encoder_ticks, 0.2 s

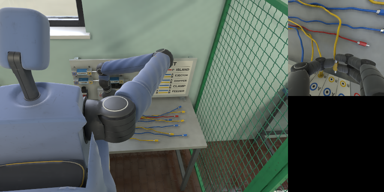R joints 82 31 -111 96 -72 -22 57, 764 -210 102, 14 -20 -97, -14 97 -22, 2, tips 0 -15 158, 15 6 161, -15 14 161. Torso joints 915. Base. Camera -428 -253 1289, 73 -11 -68, -11 -99 5
2980,2400,781,3136,1226,1797,2698,2,0,-15,158,15,6,161,-15,14,161,915,0,0,2048

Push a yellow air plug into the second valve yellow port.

2988,2368,741,3090,1242,1817,2748,0,0,0,149,15,-8,153,-15,-1,153,914,0,0,2048
